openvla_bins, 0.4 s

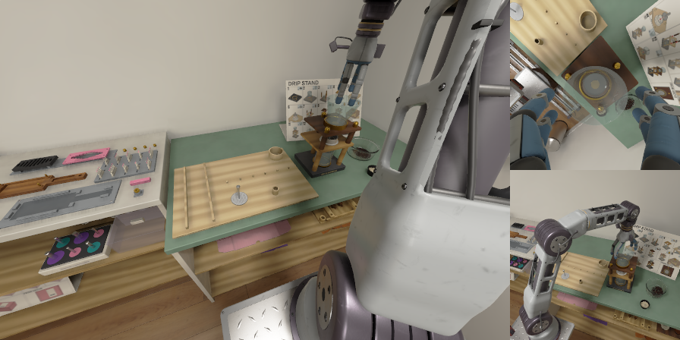R 301 -254 563, -2 73 68, 38 -62 68, 119, tips 19 -67 147, 18 68 147, -18 67 147, -18 -68 147. Head -18 43. Camera 1313, 0 -74 -68

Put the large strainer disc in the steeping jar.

126 121 120 128 128 128 223 128 133 129 128 124 128 128 123 128 128 133 128 128 128
